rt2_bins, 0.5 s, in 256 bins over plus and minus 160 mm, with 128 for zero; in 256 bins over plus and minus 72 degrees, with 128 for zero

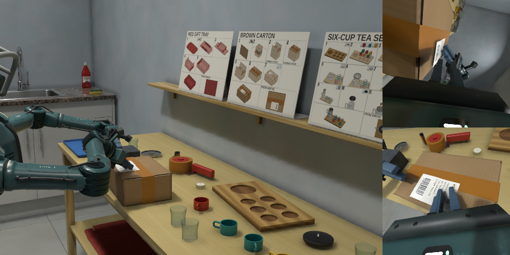R 527 145 120, 65 46 -61, 58 -81 0, 15. L 518 272 151, 10 -97 -21, 3 -21 98, 19. Base. Camera 221 -1437 616, 32 92 -21, 94 -33 1

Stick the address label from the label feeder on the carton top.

0 127 141 143 128 128 128 221 123 183 168 140 129 128 163 128 128 128
